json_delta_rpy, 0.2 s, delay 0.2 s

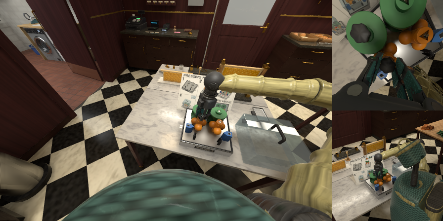R 546 -265 192, 0 0 -100, -96 -27 0, 35. Base. Camera 130 -8 698, 68 -7 -73, -10 -100 0

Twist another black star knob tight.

{"arm": {"grip": 0.46}}
